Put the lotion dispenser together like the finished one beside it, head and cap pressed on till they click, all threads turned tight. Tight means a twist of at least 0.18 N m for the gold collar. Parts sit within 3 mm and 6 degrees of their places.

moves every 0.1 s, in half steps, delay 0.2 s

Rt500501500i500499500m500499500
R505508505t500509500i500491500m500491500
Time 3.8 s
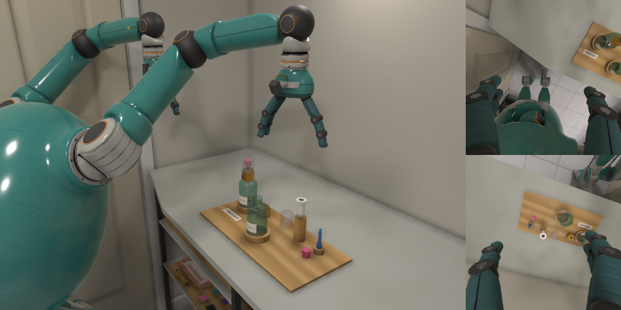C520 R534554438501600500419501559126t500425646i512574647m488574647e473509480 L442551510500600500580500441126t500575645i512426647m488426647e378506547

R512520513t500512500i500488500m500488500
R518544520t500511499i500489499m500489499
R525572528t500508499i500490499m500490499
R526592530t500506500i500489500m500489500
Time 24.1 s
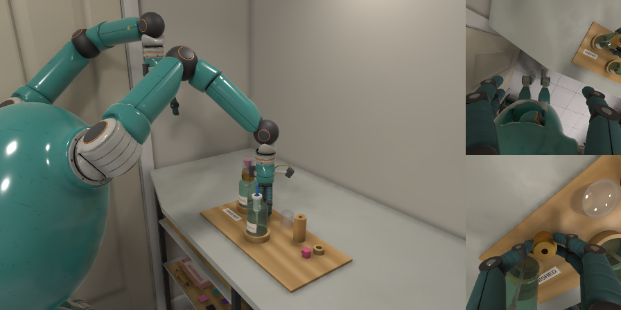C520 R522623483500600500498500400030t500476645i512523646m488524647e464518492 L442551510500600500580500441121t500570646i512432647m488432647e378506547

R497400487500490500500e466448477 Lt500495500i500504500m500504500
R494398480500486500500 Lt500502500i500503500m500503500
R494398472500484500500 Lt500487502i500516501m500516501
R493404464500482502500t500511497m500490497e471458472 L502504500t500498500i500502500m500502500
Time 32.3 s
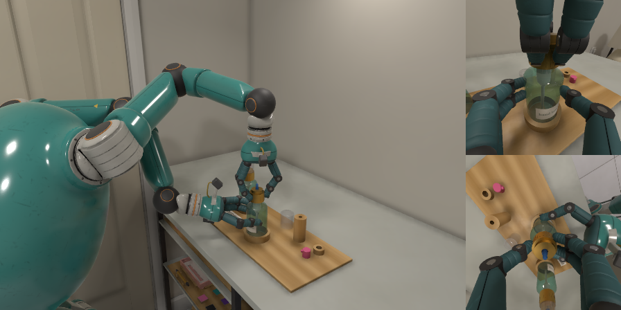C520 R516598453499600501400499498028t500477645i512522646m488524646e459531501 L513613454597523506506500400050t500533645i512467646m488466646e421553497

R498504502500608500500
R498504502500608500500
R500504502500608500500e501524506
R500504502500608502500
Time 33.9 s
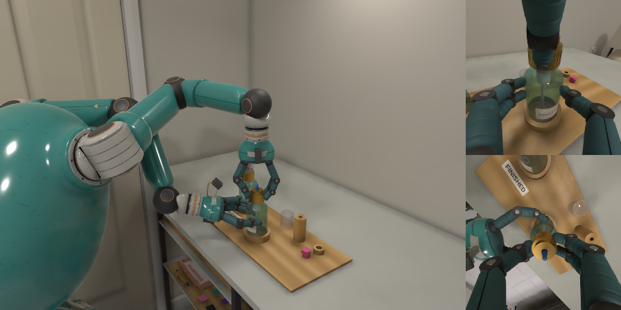C520 R515598454501600499600499495028t500477645i512522646m488523646e458541504 L513613454597523506506500400050t500533645i512467647m488466646e421554497

R500502500500538500500
R500502502500514500500
hold
hold
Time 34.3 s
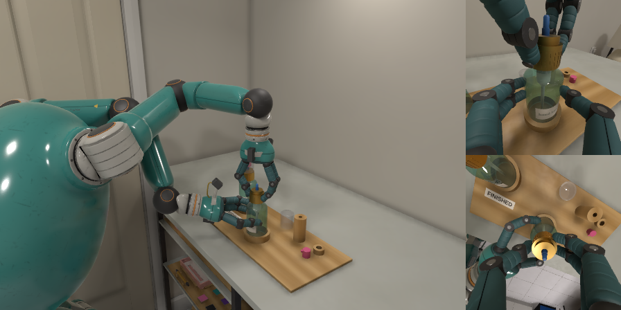C520 R515598454501600499590499457028t500477645i512522646m488523646e458543504 L513613454597523506506500400050t500533645i512467646m488466646e421554497

R500502500t500516494i500489497m500487496
R500500500t500506498i500496499m500495499
R500500500502500502500t500499500i500501500m500501500
R500500500504496503500t500498500i500502500m500502500
R500500500502472500500t500497500i500503500m500503500e501486496
R500500502502444500500t500497500i500504500m500504500
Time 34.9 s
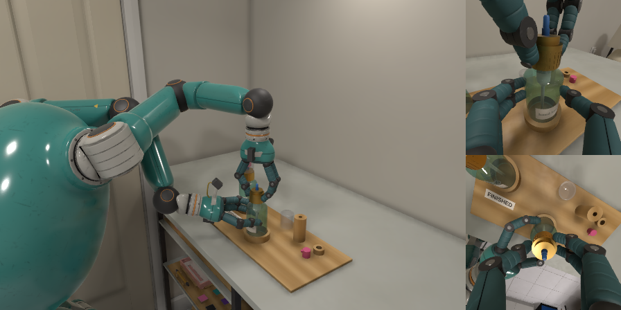C520 R515598454500600499590500456032t500475645i512523647m488525646e459543504 L513613454597523506506500400050t500533645i512467646m488466646e421554497

R498500500500420500500t500494500i500507500m500505500e497478495
R498502500500402500500
R498500500500394500500e495474493
R498500498500394500500i500501500
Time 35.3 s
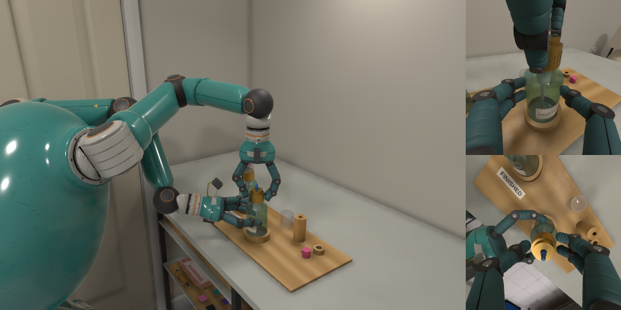C520 R515598454500600500600500501042t500470645i512529647m488529646e458539504 L513613454597523506506500400050t500533645i512467646m488466646e421553497

R500498498502394500500e498470491
R500498498502394500500
R498500498500392500500e496468489
R498500498500392500500
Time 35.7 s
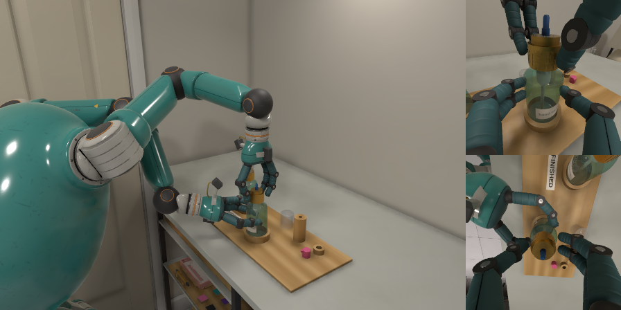C520 R515598454500600500568500573046t500468645i512531647m488531646e457533502 L513613454597523506506500400050t500533645i512467646m488466646e421554497

R500500498500392500500e497466487
R500502498500394500500
R500500500500394500500
R500500498500392500500e498464481
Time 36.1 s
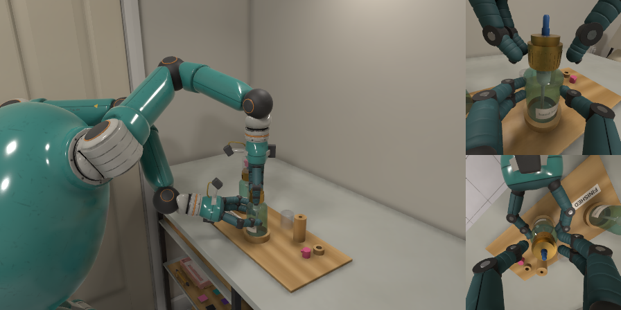C520 R515598454500600500494500600046t500468645i512531647m488531646e457526500 L513613454597523506506500400050t500533645i512467646m488466646e421553497

R502498498502392500500
R502498498502394500500
R502500500500394500500e499478487
R502500500500392500500e500486492
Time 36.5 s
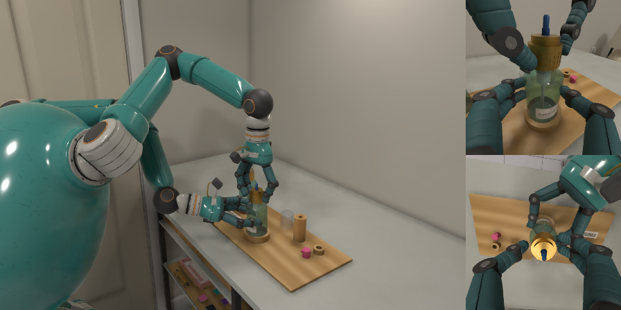C520 R515598454500600500424500565046t500468645i512531647m488531646e456519496 L513613454597523506506500400050t500533645i512467646m488466646e421554497

R502500500500392500500e500496498
R502500500500394500500e500498498
R500500502502394500500e500504502
R500500502502392500500e500502500
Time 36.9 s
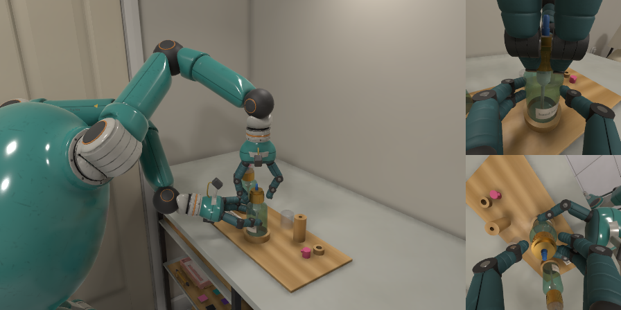C520 R516598454500600500401500490046t500468645i512531647m488531646e457515494 L513613454597523506506500400050t500533645i512467646m488466646e421553497

R502500500500392500500e500502502
R502500500500392500500e500496498
R500500502502392500500e500498500
R500500502502394500500e500504502
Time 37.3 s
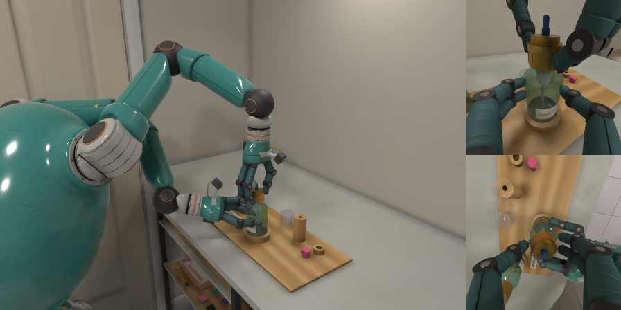C520 R516598454500600500439500421046t500468645i512531647m488531646e456515494 L513613454597523506506500400050t500533645i512467646m488466646e421554497

R500500502500394500500e498500500
R500500502500396500500
R498500500500412500500
R498500500502434502500
